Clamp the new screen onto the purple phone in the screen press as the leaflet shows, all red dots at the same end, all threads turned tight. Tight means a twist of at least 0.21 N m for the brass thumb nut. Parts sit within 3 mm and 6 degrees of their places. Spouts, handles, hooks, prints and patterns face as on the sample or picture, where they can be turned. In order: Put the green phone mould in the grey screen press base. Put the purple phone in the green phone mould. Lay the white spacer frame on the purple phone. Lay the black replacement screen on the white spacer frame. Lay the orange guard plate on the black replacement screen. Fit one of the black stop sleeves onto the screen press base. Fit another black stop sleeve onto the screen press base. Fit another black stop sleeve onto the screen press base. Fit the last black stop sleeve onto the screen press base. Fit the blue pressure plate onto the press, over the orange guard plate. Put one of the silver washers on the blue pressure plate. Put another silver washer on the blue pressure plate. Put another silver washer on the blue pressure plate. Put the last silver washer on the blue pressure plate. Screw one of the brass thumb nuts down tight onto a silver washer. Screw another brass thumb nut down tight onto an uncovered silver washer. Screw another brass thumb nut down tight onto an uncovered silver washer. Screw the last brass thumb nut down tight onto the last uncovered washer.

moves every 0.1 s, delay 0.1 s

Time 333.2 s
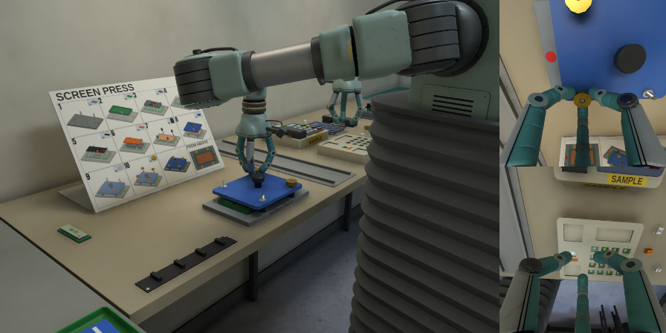C520 R578579582500600500592500539038t500473647i523513647m476514647e648507573 L504594506500600499479499402024t500519647i518489647m482490647e481529440

Lt500494496i493504496m509505495
Lt500490495i489507494m514508493
Lt500492497i491505496m511506495
L501498499501502500500t500493497i492505496m510506496
L501498499500515500500m509506496
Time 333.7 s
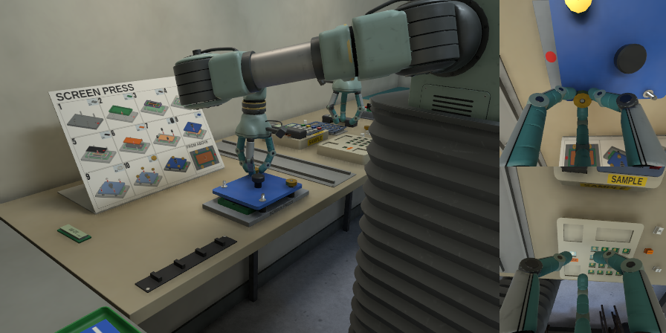C520 R578579582500600500592500539038t500473647i523513647m476514647e648507573 L504595506500600499479499402022t500518646i517490646m483490646e481529440

L501498499500532500500e499489505
L501498499500551500500
L501498499500565500500
L501498499500573500500
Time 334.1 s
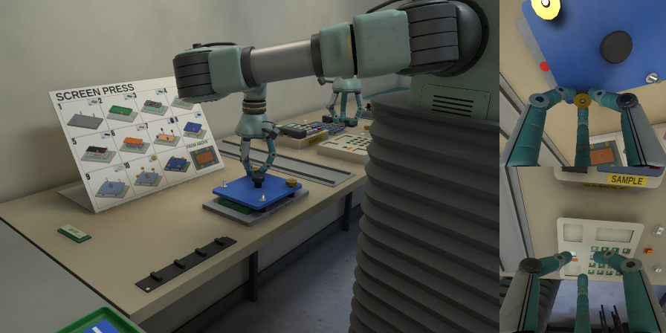C520 R578579582500600500592500539038t500473647i523513647m476514647e648507573 L504595506500600499446499416022t500518646i517489646m483491646e481526441

L501498499500577499500
L501498499500578499500
L501498499500579499500
L501499499500579500500t500492497i493507496m511505495
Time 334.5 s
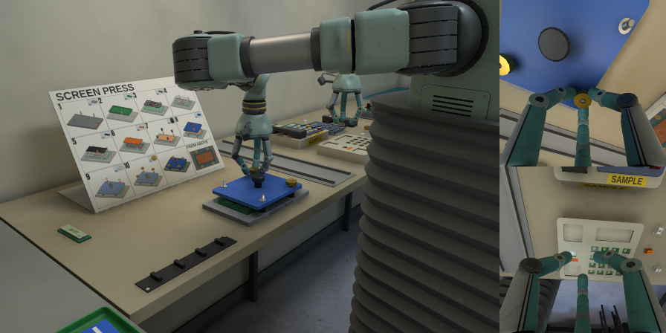C520 R578579582500600500592500539038t500473647i523513647m476514647e648507573 L504595506500600499402500482022t500518646i516489646m482491647e480521442

L501498499500579500500
L501498499500579500500i492507496m512505495e501481508
L501499499500579499500t500490496i490507495m513506494
L501498499500579499500t500492497i493505497m510504496
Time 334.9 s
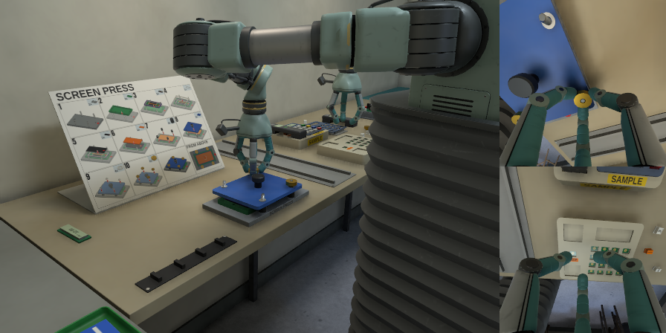C520 R578579582500600500592500539038t500473647i523513647m476514647e648507573 L504595506499600500422500563022t500519647i517490646m483491646e480515443

L501499499500579500500t500491496i492506496m510505495
L501499498500580500500i491507495m511506494
L501499498500580500500t500489495i489508494m513507494
L500498498500580500500
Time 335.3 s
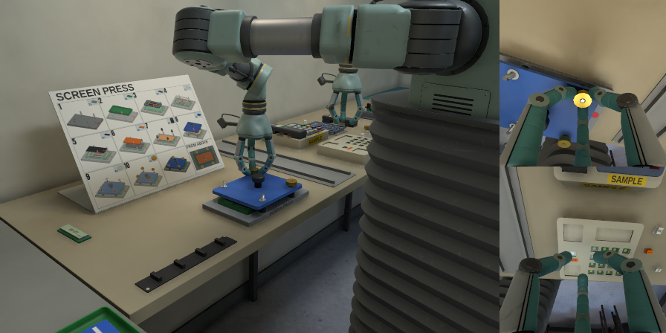C520 R578579582500600500592500539038t500473647i523513647m476514647e648507573 L504595506499600500496500600022t500519646i517491646m484491646e480510445

L500498499500579499500m513507494
L500498499500579499500
L500499499500579500500
L501498499500579500500
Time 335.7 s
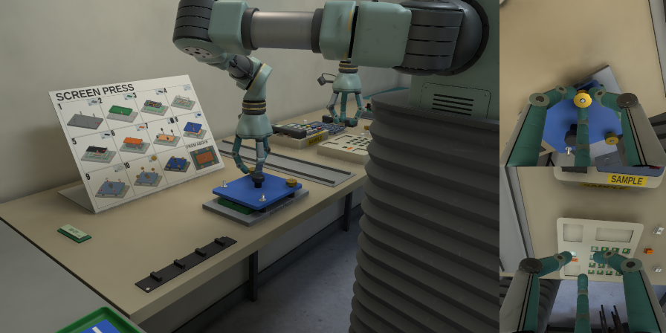C520 R578579582500600500592500539038t500473647i523513647m476514647e648507573 L504595506500600500580500560022t500518646i517491646m484491646e481505447

L501499499500579500500
L501498499500579500500
L501498499500579500500e505487510
L501498499500579500500
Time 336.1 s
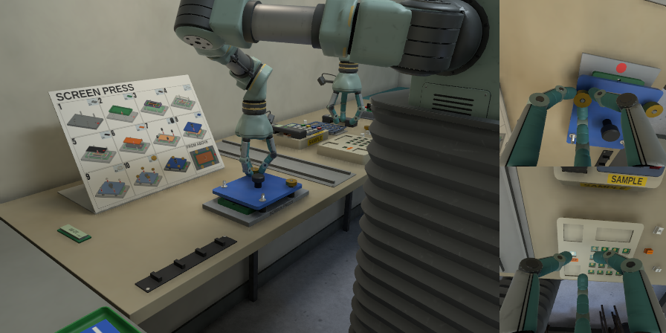C520 R578579582500600500592500539038t500473647i523513647m476514647e648507573 L504595506500600500598500479022t500518646i517491646m484490646e482501449

L501499499500578500500t500489495i488508494m512509493
L501498499500571500500
L501498499500561500500t500492497i493505497m508506496
L501498499499541500500
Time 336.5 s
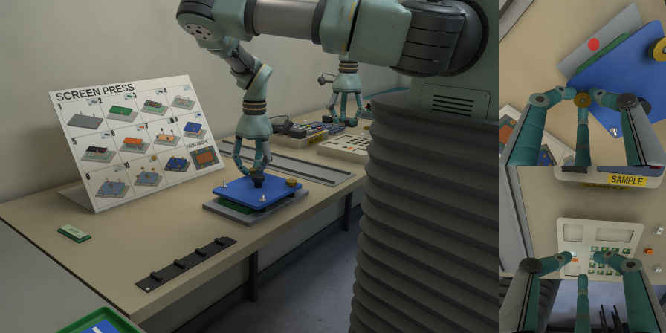C520 R578579582500600500592500539038t500473647i523513647m476514647e648507573 L504595506499600500561500421022t500518646i517490646m484491646e483498450

L501498499499523500500
Li493506496
hold
hold
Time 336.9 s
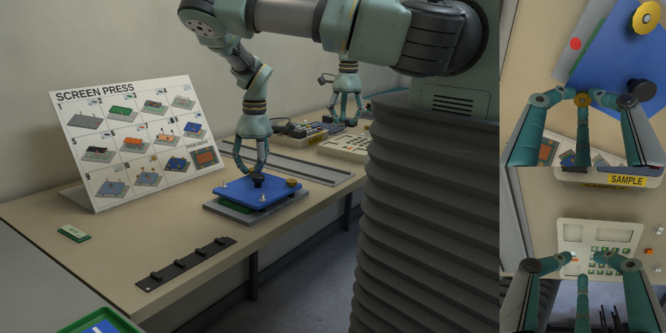C520 R578579582500600500592500539038t500473647i523513647m476514647e648507573 L504595506499600499537499407022t500518647i517490646m483491647e484496452

hold
L501499499500498500500t500494497i495505497m507505496
L501499499501494500500t500498499i498502499m502502499
L501499499501481500500t500501500i501500500m499500500e498509498
L501498498500466500500t500502500i502499500m498499500e496514494
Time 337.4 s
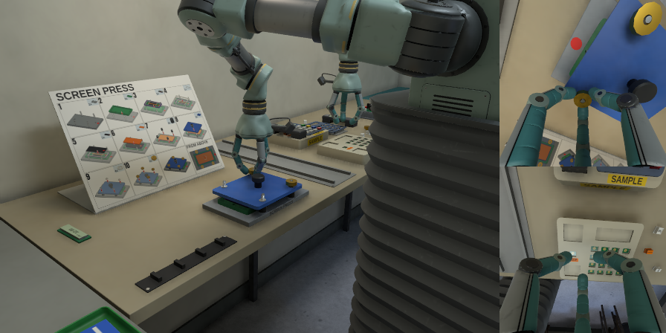C520 R578579582500600500592500539038t500473647i523513647m476514647e648507573 L504595506499600499540500408024t500519647i517490646m482490647e484496452

L501499498500448500500t500503500i503498500m497499500
L500499499500435500500t500504500i504497500m497499500
L500499499500427501500t500505500i503498500m497498500
L500498500500424501500
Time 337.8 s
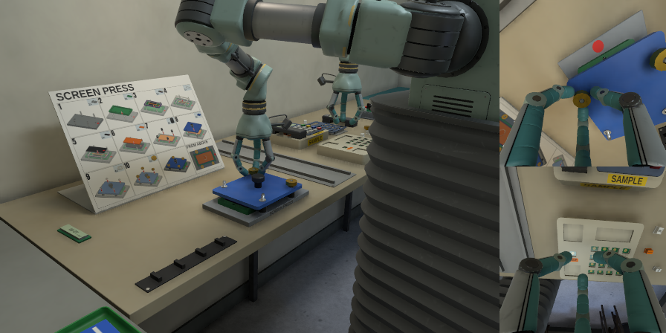C520 R578579582500600500592500539038t500473647i523513647m476514647e648508573 L504595506500600499582500442031t500523647i521488646m479489647e482500449

L501499499500422501500
L500499499501421501500
L501499499501421501500
L501498499501421501500
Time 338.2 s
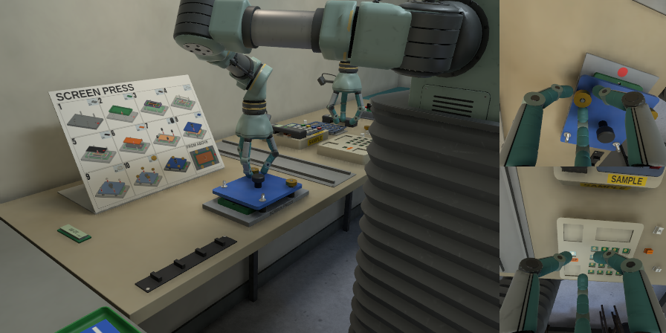C520 R578579582500600500592501539038t500473647i523513647m476514647e648507573 L504595506499600499595501533035t500526647i522487646m478487647e481506447

L501499499500422500500
L500499499500422500500
L500499499500422500500
L501499499500421501500
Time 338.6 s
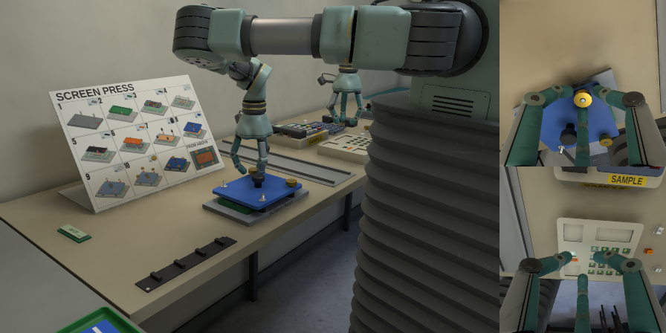C520 R578579582500600500592500539038t500473647i523513647m476514647e648507573 L504595506500600499538501592035t500526647i522487646m478487647e480511445

L501498499500421501500
L501499499500421501500
L501498499500421501500
L501499499500422501500
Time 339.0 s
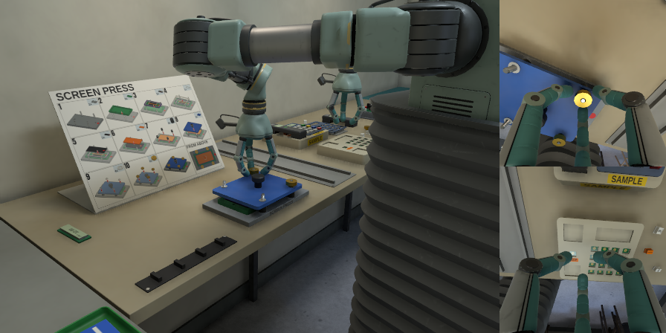C520 R578579582500600500592500539038t500473647i523513647m476514647e648507573 L504595506500600499455500590035t500526647i522487646m478487647e480516443

L501499499500423501500e501513499
L500499499500424501500
L500499499501423501500
L500499499501423501500
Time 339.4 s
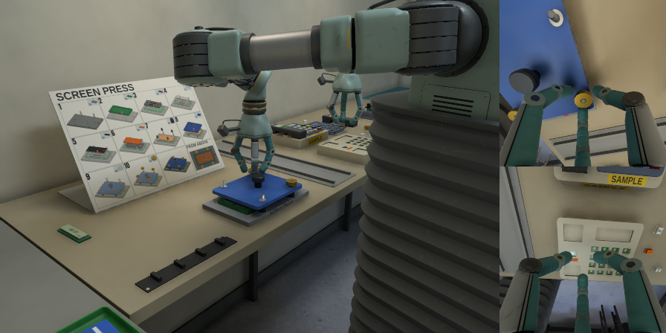C520 R578579582500600500592501539038t500473647i523513647m476514647e648507573 L504595506499600499404500527035t500526647i522487646m478487647e480520442

L501499499501422500500e502516498
L501499499500422500500
L501498500500421500500
L501499500500422500500
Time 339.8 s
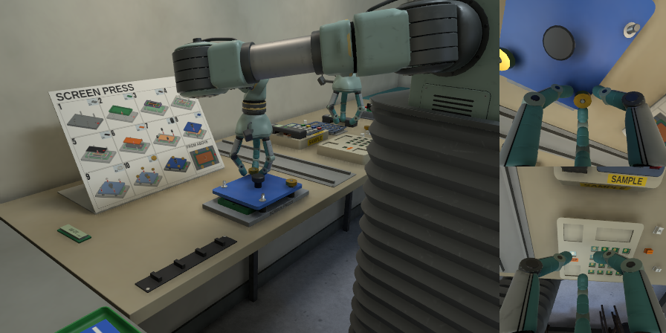C520 R578579582500600500592500539038t500473647i523513647m476514647e648507573 L504595506500600499410499456035t500526647i522487646m478487647e480524441

L501499500500429501500
L501499499500439501500
L501498499500458501500e504517500
L501498499500476500500
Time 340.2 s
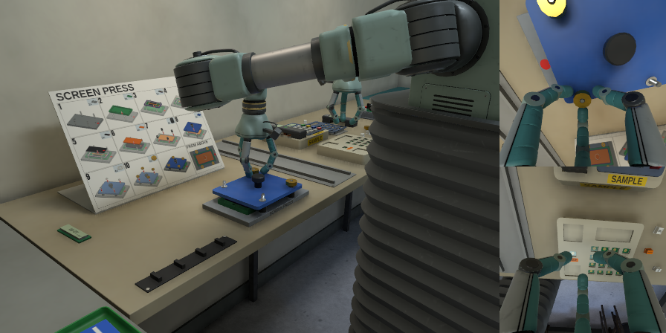C520 R578579582500600500592500539038t500473647i523513647m476514647e648507573 L504595506499600499470499405035t500526647i522487646m478487647e482531440

L501499499
hold
hold
hold
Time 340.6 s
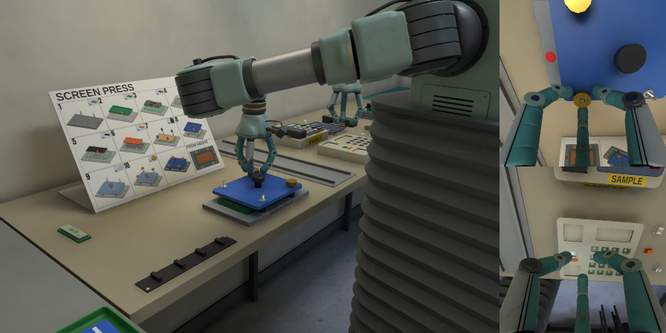C520 R578579582500600500592500539038t500473647i523513647m476514647e648507573 L504595506500600499479499402035t500526647i522487646m478487647e482532440

Lt500496500i498501501m504502500
Lt500495500i497502501m505503500
Lt500495500i496502501m505503500
Lt500495500i495503500m505503500
Lt500495500i494503499m501501499
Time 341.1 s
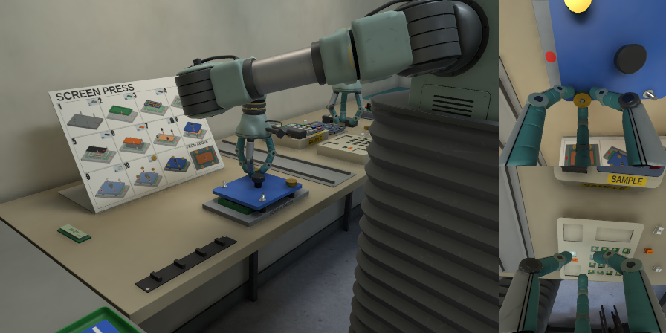C520 R578579582500600500592500539038t500473647i523513647m476514647e648507573 L504595506500600499478499402026t500520647i518489647m482490648e482533440

Lt500495500i494503499
Lt500495498i493504497m508505496
Lt500492495i488507493m515508493
L500499499501501500500t500491494i487508492m516509492
L501498499500512500500t500491495i487508493m515508493
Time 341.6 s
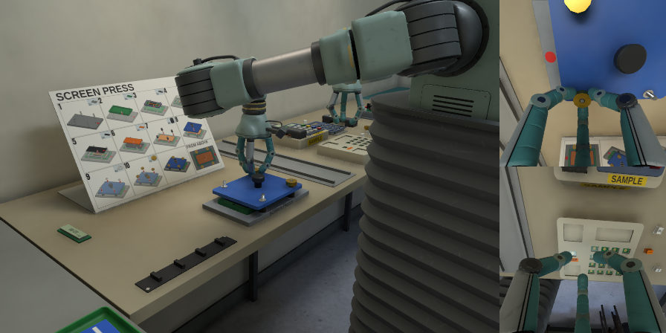C520 R578579582500600500592500539038t500473647i523513647m476514647e648507573 L504595506500600499478499402022t500518646i516490647m483491647e482533440

L501498499500526500500
L501498499500543500500
L501498499500556500500m515507493
L501498499500564500500
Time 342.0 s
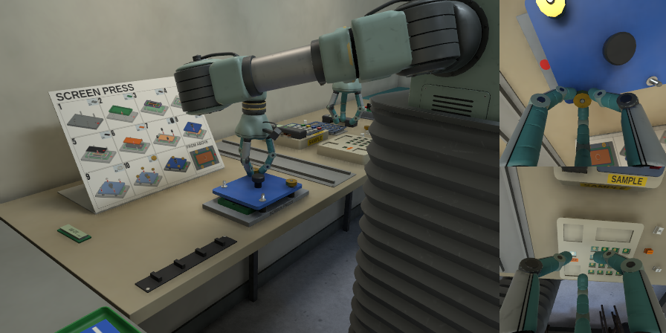C520 R578579582500600500592500539038t500473647i523513647m476514647e648507573 L504595506500600499451499413022t500518646i516490647m483491647e482531440

L501498499500568500500
L501498499500569499500m515506493
L501498499500569499500t500490496i487509493m516507493
L501498499500569500500
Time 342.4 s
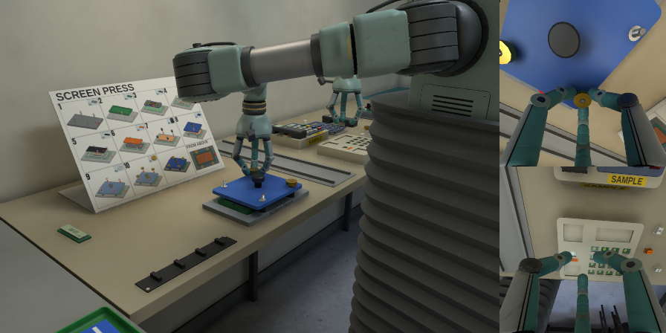C520 R578579582500600500592500539038t500473647i523513647m476514647e648507573 L504595506500600500406499467022t500518646i516490647m483491647e481526441

L501498498500569500500m516506493
L501498498500570500500e499481506
L501498498500570500500t500488495i485509492m517507492
L501498498500570500500t500487494i484510491m519508490
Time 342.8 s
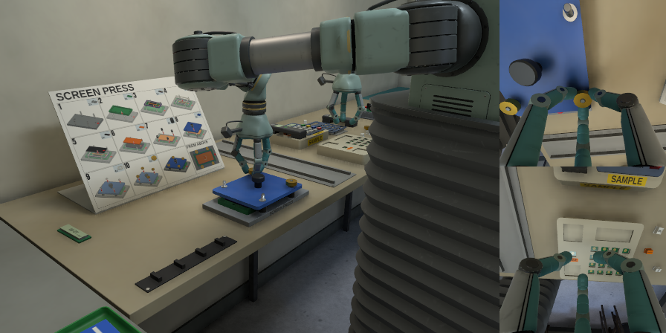C520 R578579582500600500592500539038t500473647i523513647m476514647e648507573 L504595506500600500413500549022t500518646i516491647m483491647e480519442

L501498498500569500500t500486493i483510490m520509489
L501498498499569500500m520509490
L500498498499569500500
L500498499499570500500
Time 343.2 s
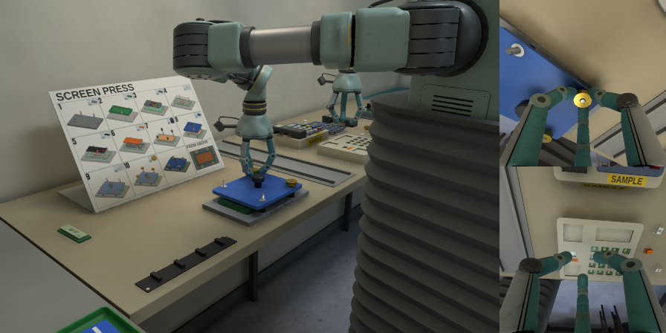C520 R578579582500600500592500539038t500473647i523513647m476514647e648507573 L504595506499600500461500592021t500518646i516491646m483492647e480516443

L500498499500570499500
L500498498500570499500
L500498498500568499500
L500498499500563500500t500488494i485511491m518506491
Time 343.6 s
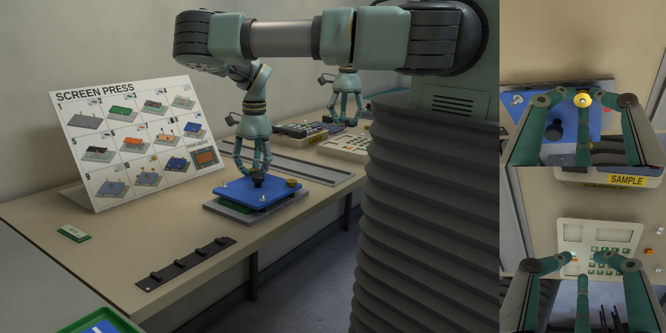C520 R578579582500600500592501539038t500473647i523513647m476514647e648507573 L504595506500600499543501590021t500518646i515490646m483492647e480510445

L501498499500554500500t500486493i484512490m520507489
L501498499500538500500i485512490
Li486513491
Li486514491m521506490
